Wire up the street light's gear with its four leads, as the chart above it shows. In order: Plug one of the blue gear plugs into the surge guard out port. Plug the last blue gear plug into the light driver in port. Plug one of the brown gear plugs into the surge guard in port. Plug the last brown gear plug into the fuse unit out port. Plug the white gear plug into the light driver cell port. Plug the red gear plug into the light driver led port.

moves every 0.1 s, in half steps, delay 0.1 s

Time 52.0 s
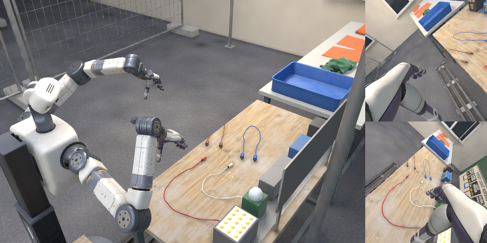C537 R479727500500600500566500575096t515488623i521606624m504606625r487607622l472604602e450740428 L457721609500600500434500425096t515512623i521394624m504394625r487393622l472396602e365694619

hold
Rm500498500
Ri498500500m500481499r500489501l500498501
Ri496500500m500456485r500458494l502476507
Ri495500500m502445462r502437467l506446496
Rm502459456r503449447l507439468
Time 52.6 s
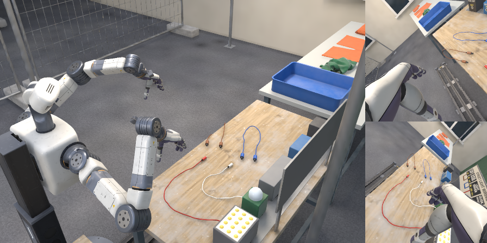C537 R479727500500600500566500575086t515488623i518605624m504573618r487577620l473589608e450740428 L457721609500600500434500425096t515512623i521394624m504394625r487393622l472396602e365694619

Ri498500500m502482469r502476456l505461455
Rr501496479l501489465
Rm500499494l500501483
Rm500500495r500500498
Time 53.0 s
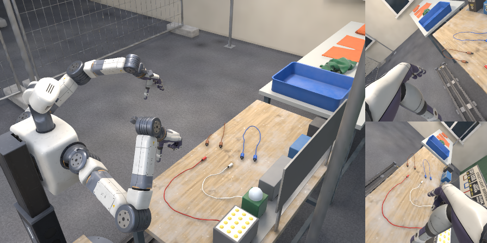C537 R479727500500600500566500575072t515488623i516605624m506544579r490539570l478539564e450740428 L457721609500600500434500425096t515512623i521394624m504394625r487393622l472396602e365694619

Rr500501496 Lm500502500
Li498500500m500519499r500511501l500502501
Rr500500498 Li496500500m500544485r500542494l502524507
Rr500500499 Li495500500m502555462r502563467l506554496
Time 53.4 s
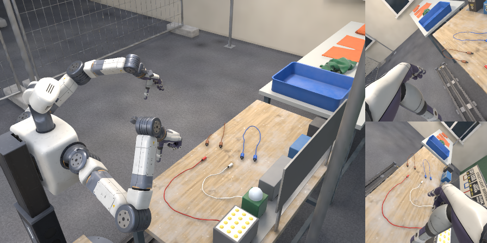C537 R479727500500600500566500575072t515488623i516605624m506544574r490540567l478539560e450740428 L457721609500600500434500425096t515512623i520394624m504406625r487400622l472398603e365694619

Lm502541456r503551448l507561468
Li498500500m502518469l505539455
Ll501511465
Lm500501494l500499484
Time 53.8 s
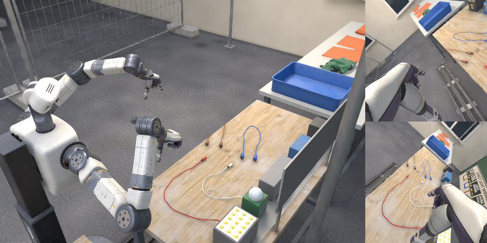C537 R479727500500600500566500575072t515488623i516605624m506544574r490540566l478539560e450740428 L457721609500600500434500425071t515512623i516395624m506456580r490460572l479462570e365694619

Lm500500495r500500495l500499494
Ll501500497 B500500499
Lr500499497 B502500495
B504500489
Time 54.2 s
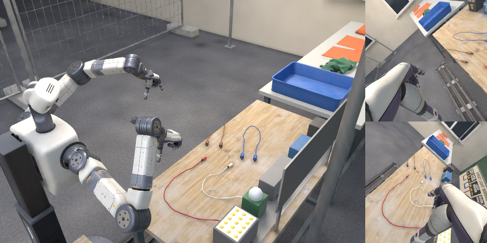C537 R479727499500600500567500575072t515488623i516605624m506544574r490540566l478539560e450740428 L457721609500600500433500425072t515512623i516394624m506456574r490460567l479461560e365694619

B505500482
B507500476
B509500470
B512501465
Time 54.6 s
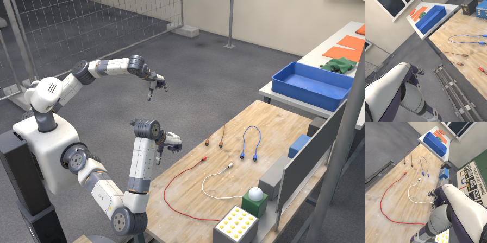C537 R480727494500600500570500571072t515488623i516605624m506544574r490540566l478539560e447740425 L464721605500600500429500429072t515512623i516394624m506456574r490460567l479461560e371694619

B513501459
B516501455
B518502449
B521504444
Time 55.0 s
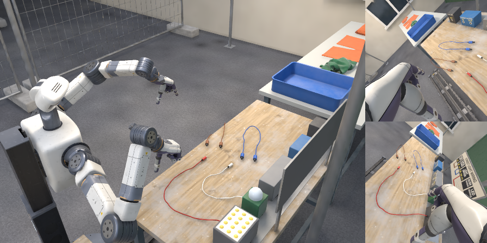C537 R479727482500600500578500562072t515488623i516605624m506544574r490540566l478539560e439740417 L477720594500600500422500438072t515512623i516394624m506456574r490460567l479461560e385694619

B523505439
B525506435
B527507432
B530510427
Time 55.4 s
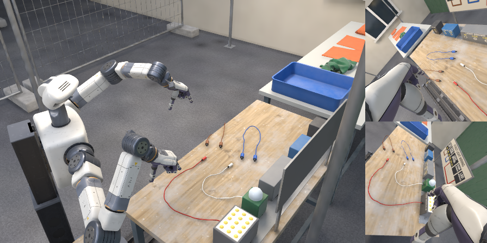C537 R477727466500600500588500547072t515488623i516605624m506544574r490540566l478539560e427740410 L494721577500600500412500453072t515512623i516394624m506456574r490460567l479461560e407694618

B532513424
B533515420
B534518417
B535521415
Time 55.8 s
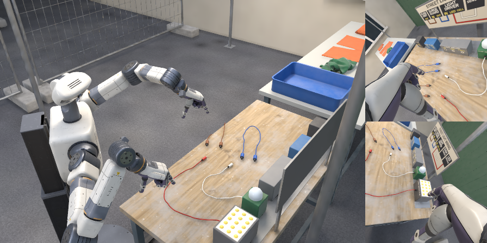C537 R469727451500600500596500527072t515488623i516605624m506544574r490540566l478539560e409740407 L510721556500600500404500473072t515512623i516394624m506456574r490460567l479461560e434694614

B536524413
B535527412
B533530411
B532533410
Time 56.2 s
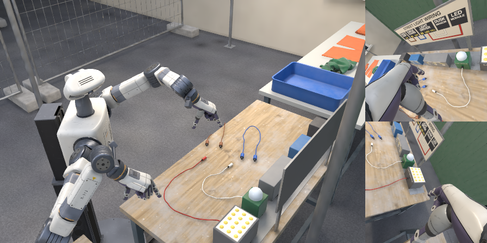C537 R458727441500600500600500505072t515488623i516605624m506544574r490540566l478539560e386740412 L520721534500600500400500495072t515512623i516394624m506456574r490460567l479461560e462694607

B531536408
B529537409
B526538409
B523540409
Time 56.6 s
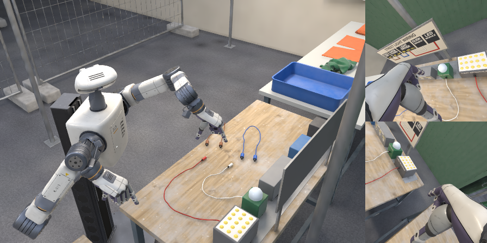C537 R436727438500600500597500476072t515488623i516605624m506544574r490540566l478539560e363740427 L523721509500600500403500524072t515512623i516394624m506456574r490460567l479461560e486694596

B519541410
B516540412
B514539413
B511538416
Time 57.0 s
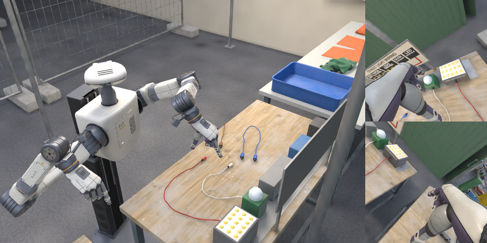C537 R413727443500600500588500453072t515488623i516605624m506544574r490540566l478539560e340740452 L515720490500600500412500547072t515512623i516394624m506456574r490460567l479461560e502694583

B507537418
B504535421
B503532425
B502529428
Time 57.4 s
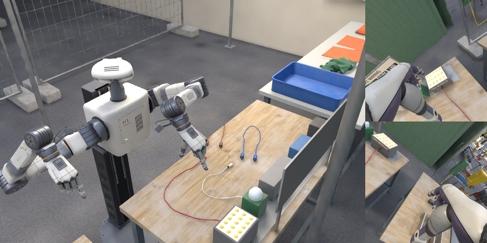C537 R391727454500600500575500434072t515488623i516605624m506544574r490540566l478539560e322740480 L501721476500600500425500566072t515512623i516394624m506456574r490460567l479461560e510694570

B499527432
B498524436
B497522440
B497518446
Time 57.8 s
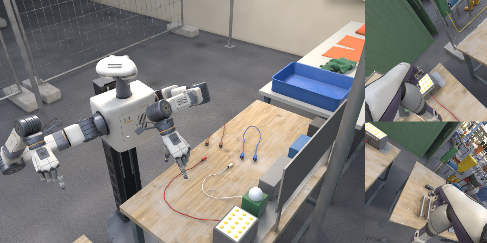C537 R373727468500600500561500421072t515488623i516605624m506544574r490540566l478539560e309740507 L485721469500600500439500579072t515512623i516394624m506456574r490460567l479461560e512694559

B497516451
B497514456
B496512460
B496510466
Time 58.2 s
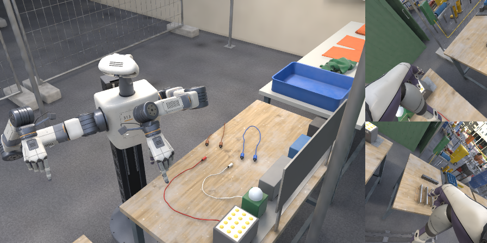C537 R359727480500600500549500413072t515488623i516605624m506544574r490540566l478539560e302740529 L470721465500600500451500587072t515512623i516394624m506456574r490460567l479461560e509694551

B497508472
B498506478
B499504484
B499502490
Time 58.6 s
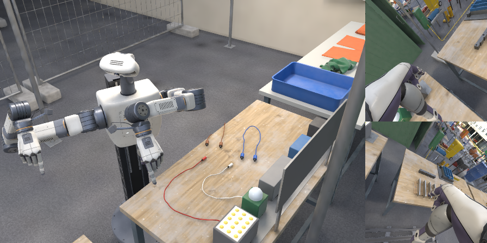C537 R352727488500600500543500410072t515488623i516605624m506544574r490540566l478539560e298740542 L461720465500600500457500591072t515512623i516394624m506456574r490460567l479461560e507694546

hold
hold
hold
hold
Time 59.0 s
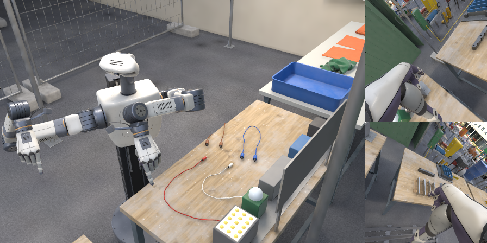C537 R350727489500600500542500409072t515488623i516605624m506544574r490540566l478539560e297740544 L460720464500600500459500591072t515512623i516394624m506456574r490460567l479461560e506694545

E502500
E516502
E542505
E576509
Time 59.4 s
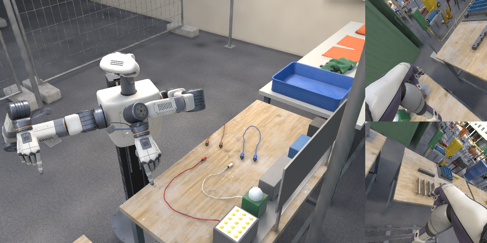C537 R351727489500600500542500409072t515488623i516605624m506544574r490540566l478539560e297740544 L460721464500600500459500591072t515512623i516394624m506456574r490460567l479461560e506694545

E609513
E635516
E650518
E653519
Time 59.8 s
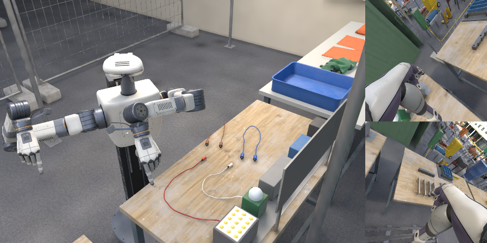C537 R351727489500600500542500409072t515488623i516605624m506544574r490540566l478539560e297740544 L460721464500600500459500591072t515512623i516394624m506456574r490460567l479461560e506694545

E644518
E623515
E591511
E555507
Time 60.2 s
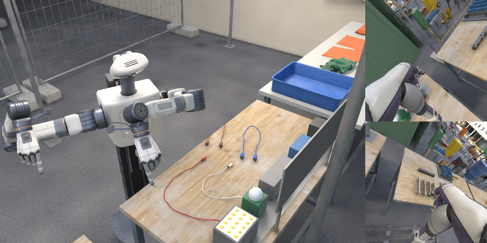C537 R351727489500600500542500409072t515488623i516605624m506544574r490540566l478539560e297740544 L460721464500600500459500591072t515512623i516394624m506456574r490460567l479461560e506694545

hold
hold
hold
hold
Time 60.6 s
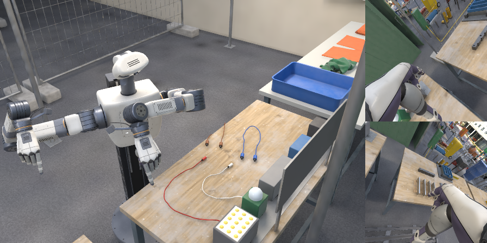C537 R351727489500600500542500409072t515488623i516605624m506544574r490540566l478539560e297740544 L460721464500600500459500591072t515512623i516394624m506456574r490460567l479461560e506694545

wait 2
Rt500506502i500494502 L513508512500498500500t500494502i500506502
Rt500512501i500489501 L530518527499494501500t500488501i500511501
Ri500488501 L548530545499490501500i500512501
Rt500511499i500489496 L560536556499488501500t500489499i500511496
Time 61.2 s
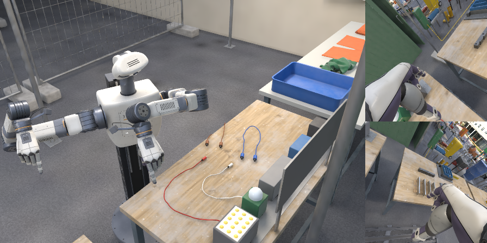C537 R350727488500600500542500409059t515496625i516596626m506544574r490540566l478539560e297740544 L463723468500600499456500590059t515504625i516404626m506456574r490460567l479461560e510695546

Rt500509495i500488489 L571544568499488501500t500491495i500512489
Rt500511489i500487483 L578550575499486501500t500489489i500513483
Rt501511483i501489486 L585554580500484503500t501489484i501511487
Rt501510487i501491493 L587554583500484503500t501490487i501510493
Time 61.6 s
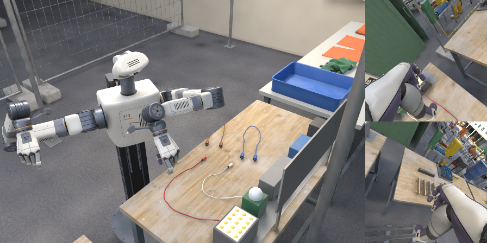C537 R351727489500600500542500409036t516510617i516579612m506544574r490540566l478539560e297740544 L478732482499600497448502585036t516490617i516421612m506456574r490460567l479461560e528698555

Rt500509492i500497498 L589556585497484503500t501489492i501503498
Rt499503498i500496500 L587556583497484503500t499497497i500504499
Rt500502499i500499500 L587556583500482503500t500497499i500501500
Rt500505499i501493498m500500499r500501499l500500498 L586554582500482503500t500496499i501507498m500500499r500500498l500500499
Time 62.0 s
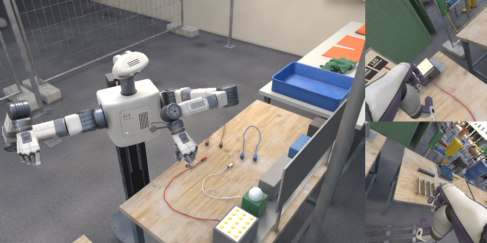C537 R351727489500600500542500409024t516519607i516573608m506544574r490540566l478539560e297740544 L496744498497600495438502579023t516480607i517427608m506456574r490460567l479461560e546705570

Rt501503500i500499500m501500500r500501500l500500499 L586554582499484501500t500498500i500501500m501500500r500500499
Rt501506499i501493498m500500499r500500499 L587554583499484501500t500495499i501507498m500500499r500500499
Rt501500500i500502501m500500501r500500501 L587554583499484501500t501500500i499498501m500500501r500500501
Rt500499500 L586556584499484501500i500498501
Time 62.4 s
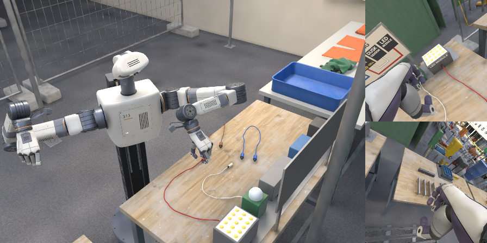C537 R351727489500600500542500409017t517524606i517568606m506544574r490540565l478539559e297740544 L513754515496600493429502571017t516476606i517433606m506456574r490460565l479461559e559713589

L587556583499484501500
L586554582499482501500t500501500
L587554583499482501500
L586554582499484501500
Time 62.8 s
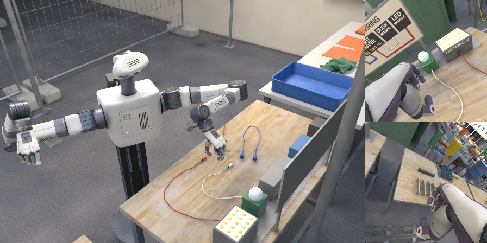C537 R351727489500600500542500409020t517522606i517571608m506544575r490540566l478539559e297740544 L531766532496599491421502562019t517477606i517429608m506456575r490460566l479461559e565724614

L587556583497484503500
L586556584497482503500
L587556586499482501500
L587554583499484501500
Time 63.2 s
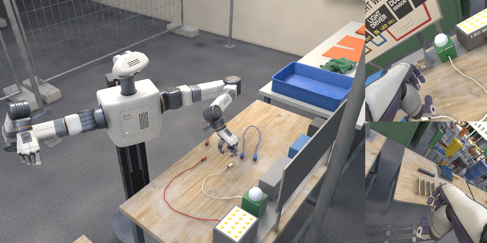C537 R351727489500600500542500409020t517522606i517571608m506544575r490540566l478539559e297740544 L548777549495599488415502552020t517477606i517429608m506456575r490460566l479461559e562732642

Re501500499 L586554582497484503500e443524607
L587554583497482503500e441522596
L586554582497482503500e443516580
L587556583499484501500e445510570
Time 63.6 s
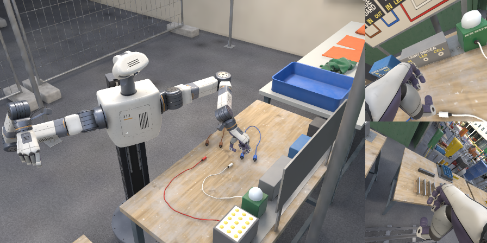C537 R351727489500600500542500409020t517522606i517571608m506544575r490540566l478539559e297740544 L566788565495599486409501542020t517477606i517429608m506456575r490460566l479461559e551737664

L582554580499484501500
L578550575499484501500
L567540563497488500500
L555534553497490500500e478504520
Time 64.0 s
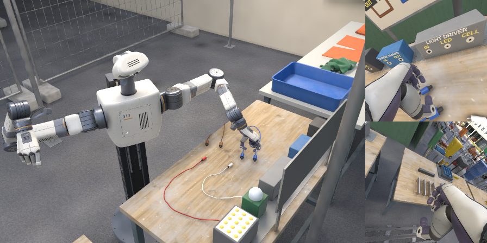C537 R351727489500600500542500409020t517522606i517571608m506544575r490540566l478539559e297740544 L582799581495599484405500532020t517477606i517429608m506456575r490460566l479461559e541738676

L540524539499492501500
L527518527500494500500
L515510514
hold
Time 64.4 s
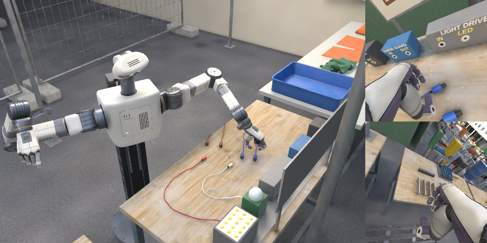C537 R351727489500600500542500409020t517522606i517571608m506544575r490540566l478539559e297740544 L590804589495598483404500527020t517477606i517429608m506456575r490460566l479461559e538738679

hold
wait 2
L502512493
L501524486
L502538482499498501500
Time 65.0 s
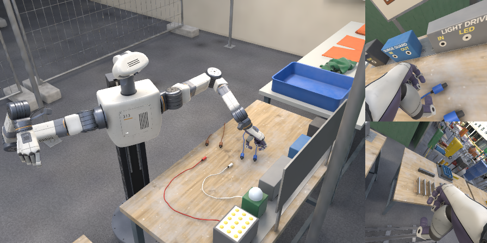C537 R351727489500600500542500409020t517522606i517571608m506544575r490540566l478539559e297740544 L590804588495598483404500527020t517477606i517429608m506456575r490460566l479461559e538738679

L500542482
L500542484
L499536490e514508485
L500528494
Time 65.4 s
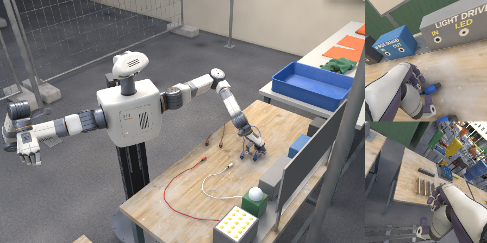C537 R351727489500600500542500409020t517522606i517571608m506544575r490540566l478539559e297740544 L590812585495598482404500526020t517477606i517429608m506456575r490460566l479461559e542738675

L499520496
L499512499
hold
Lt500500501
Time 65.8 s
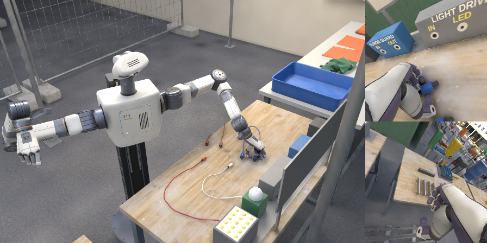C537 R350727489500600500542500409020t517522606i517571608m506544575r490540566l478539559e297740544 L590816584495598482404500526020t517477606i517429607m506456575r490460566l479461559e544739673

Li499499500
hold
L501504501t500496501i500505501
L501500501i500504501
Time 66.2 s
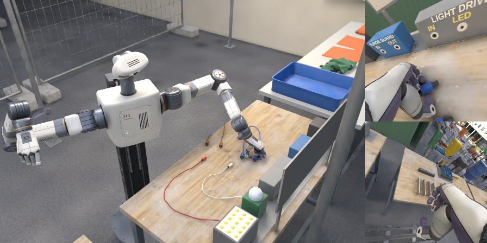C537 R350727489500600500542500409020t517522606i517571608m506544575r490540566l478539559e297740544 L590816584495598482404500526019t517477606i517429607m506456575r490460566l479461559e544739673

L501498501t501496500i501505500
Lt501497500i501505500
Lt500498500i500505500
Lt499503500i500505500
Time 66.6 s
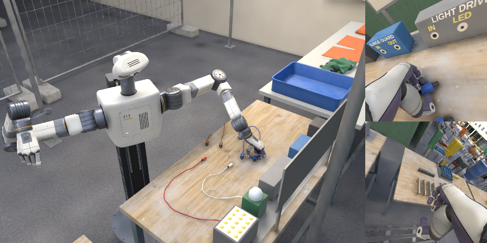C537 R351727489500600500542500409020t517522606i517571608m506544575r490540566l478539559e297740544 L590816584495598482404500526013t518473606i518434608m506456575r490460566l479461559e544739673

Li500505500
Li501505500
Li501505500
Li501505500
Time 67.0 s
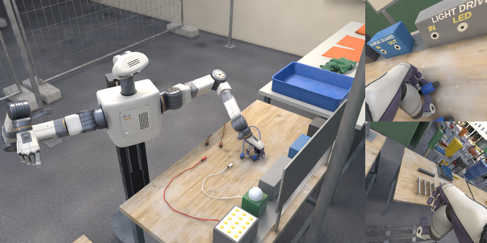C537 R351727489500600500542500409020t517522606i517571608m506544575r490540566l478539559e297740544 L590816584495598482404500526012t517475606i518440608m506456575r490460566l479461559e544739673

Li500505500
Lt501495499i501504497m500500499r500500499
Lt502484494i503513490m500500497r500500497l500499498
Lt503474488i505520483l500500497
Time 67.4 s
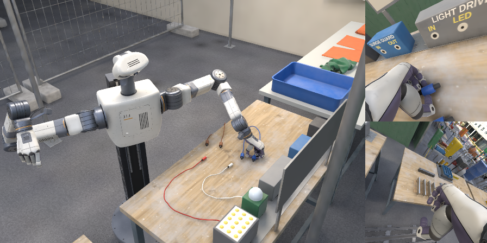C537 R351727489500600500542500409020t517522606i517571608m506544575r490540566l478539559e297740544 L590816584495598482404500526010t517475606i519444608m506456574r490460566l479461559e544739673

Lt503474486i506523481m500500497r500500497l501500497
Lt502475486i506526480m500500497r500500497l501499498
L501490501500498500500t503475485i507527480m500500497r500500497l501499498
L504472504500492500500m500500497r500500497l500500498
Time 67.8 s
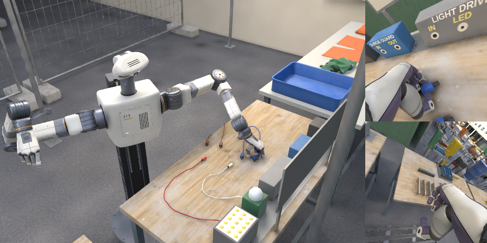C537 R351727489500600500542500409020t517522606i517571608m506544575r490540566l478539559e297740544 L590816584495598482404500526005t518469606i518443608m506456570r490460562l479461556e544739673

L509456513501482499500i507528478m500500497r500500497l500500498
L513452521503472500500
L518456527501462501500t502477484i507529477m500500497r499499497l500499498e494508505
L524468533500452500500e499508501
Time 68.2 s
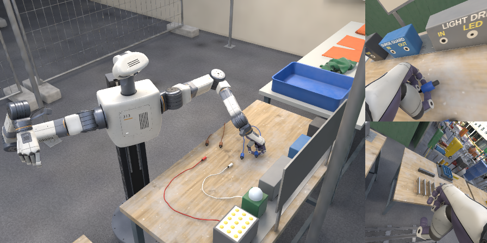C537 R351727489500600500542500409020t517522606i517571608m506544575r490540566l478539559e297740544 L592809586497598483401500515004t518468607i518441609m506456567r491460559l479460553e542739675

L528480537500446500500m500500497l500499498e506506492
L528488537501444499500e514500485
L528496537501444499500i507530476m500499498r500498499l500499499e515504484
L529502539501444499500
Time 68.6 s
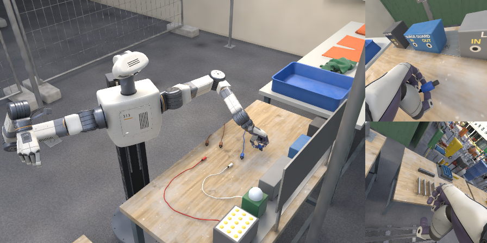C537 R351727489500600500542500409020t517522606i517571608m506544575r490540566l478539559e297740544 L597804593503598483402500479004t518467606i518441609m506456564r490459557l478459551e543740674

L529508539500446500500
L526512536500448500500
L522514531500454500500
L517512525501462501500
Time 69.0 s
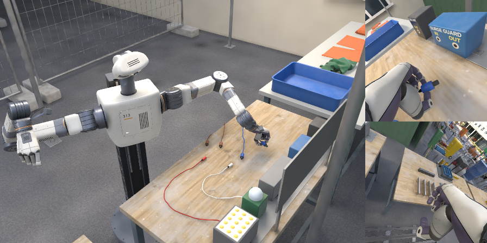C537 R351727489500600500542500409020t517522606i517571608m506544575r490540566l478539559e297740544 L603805601510598485417500444004t518467606i518441609m506455563r490457556l478458551e546740670

L513508521501470501500
L510506515501478499500e509506486
L508504509501486499500e505508493
Le503500497
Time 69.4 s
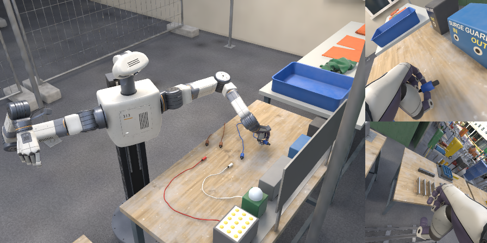C537 R351727489500600500542500409020t517522606i517571608m506544575r490540566l478539559e297740544 L606807606513598488432500427004t518467606i518441609m506455563r490457556l478458551e549739666

L500500500
hold
hold
L515498490
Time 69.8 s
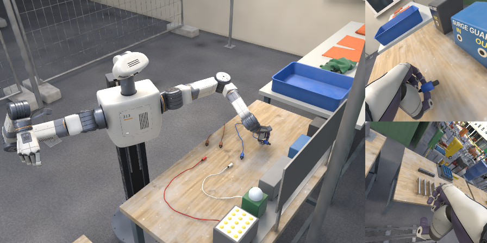C537 R351727489500600500542500409020t517522606i517571608m506544575r490540566l478539559e297740544 L607807606513599489434501425004t518467606i518441609m506455563r490457556l478458551e550739666

L533498476499500499500
L551496460
L561496454499498499500t501478485
L564496451
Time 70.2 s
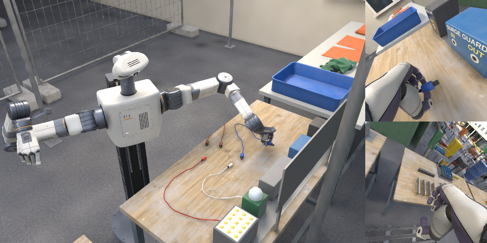C537 R351727489500600500542500409020t517522606i517571608m506544575r490540566l478539559e297740544 L612807602514598488434501425004t518467606i518441609m506455563r490457556l478458551e553738661

L561496454499498499500
L551496458
L540498467
L530498476
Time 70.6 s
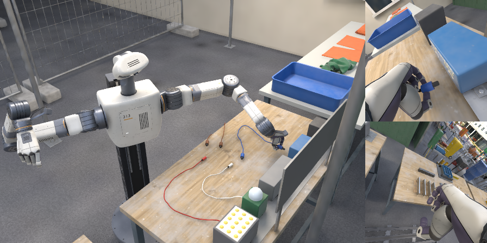C537 R351727489500600500542500409020t517522606i517571608m506544575r490540566l478539559e297740544 L625806592514598488435500424004t516467606i518441609m506455563r490457556l478458551e560736648

L521498481499500499500
L515498487
L512500492
L507500493
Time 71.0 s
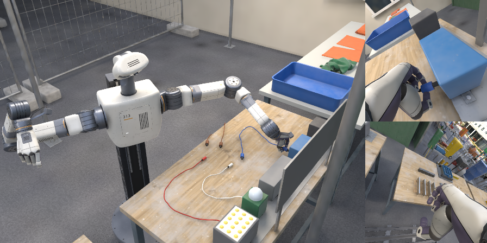C537 R351727489500600500542500409020t517522606i517571608m506544575r490540566l478539559e297740544 L630806588515598487435500424004t516467606i518441609m506455563r490457556l478458551e562735642

hold
Li507531475
hold
hold
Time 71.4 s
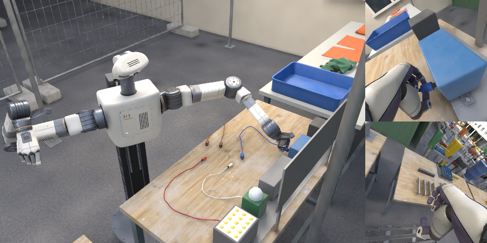C537 R351727489500600500542500409020t517522606i517571608m506544575r490540566l478539559e297740544 L630806588515598488435500424004t514467606i518440609m506455563r490457556l478458551e562735641

hold
L503500495
L500500494
L499500496t505479486i507531474
